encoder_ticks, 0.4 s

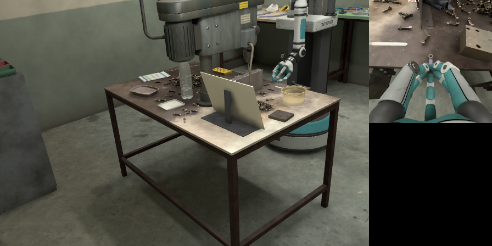R joints -39 61 114 42 -55 138, 582 244 6, 85 -2 -53, -43 -62 -66, 8, tips 0 -12 147, 11 -3 147, 7 10 146, -7 9 147, -11 -3 146. Torso joints 659. Base. Camera 2238 1587 728, -51 -75 -42, -79 60 -9
1607,2746,3351,2527,1424,3613,8,0,-12,147,11,-3,147,7,10,146,-7,9,147,-11,-3,146,659,0,0,2048

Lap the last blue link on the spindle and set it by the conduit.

1607,2747,3350,2526,1426,3613,11,0,-14,147,14,-3,147,7,11,146,-8,11,147,-14,-4,146,659,0,0,2048
